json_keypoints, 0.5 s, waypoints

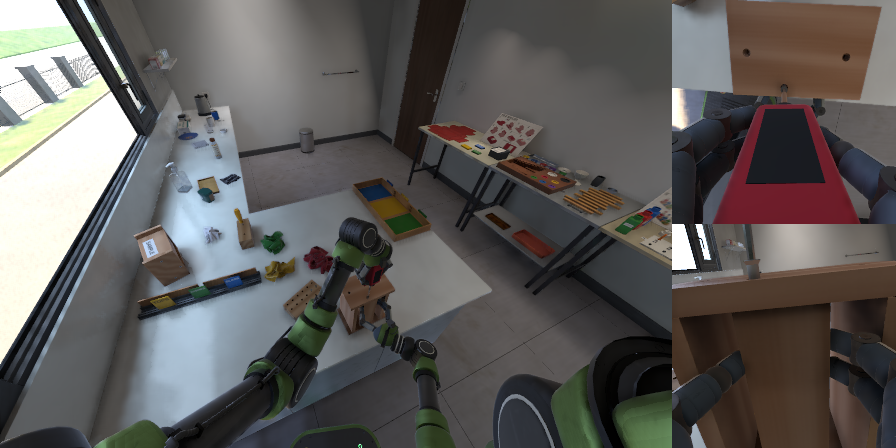R 512 -182 1003, 95 32 0, 32 -95 0, 53, tips 0 -34 144, 12 37 146, -12 37 146. L 515 -170 1198, -1 1 -100, 27 -96 -2, 35, tips 0 27 144, 12 -27 146, -12 -24 146. Base. Head -6 43. Camera 113 -9 1827, 72 -7 -69, -10 -99 0
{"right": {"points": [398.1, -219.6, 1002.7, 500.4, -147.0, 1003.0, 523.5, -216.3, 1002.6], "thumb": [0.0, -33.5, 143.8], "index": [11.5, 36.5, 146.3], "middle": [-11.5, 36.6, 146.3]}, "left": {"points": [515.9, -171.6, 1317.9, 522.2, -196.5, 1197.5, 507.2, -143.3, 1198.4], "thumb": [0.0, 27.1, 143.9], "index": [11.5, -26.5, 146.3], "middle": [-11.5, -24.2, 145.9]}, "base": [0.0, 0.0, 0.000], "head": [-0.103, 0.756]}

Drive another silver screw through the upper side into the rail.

{"right": {"points": [398.8, -220.9, 1002.7, 502.8, -154.2, 1002.9, 521.7, -209.4, 1002.7], "thumb": [0.0, 4.9, 127.1], "index": [11.5, 5.0, 138.1], "middle": [-11.5, 5.1, 138.0]}, "left": {"points": [514.7, -171.3, 1305.6, 518.8, -188.8, 1185.3, 509.0, -149.6, 1186.0], "thumb": [0.0, -8.8, 127.0], "index": [11.5, 2.8, 135.0], "middle": [-11.5, 3.7, 134.9]}, "base": [0.1, 0.0, 0.000]}
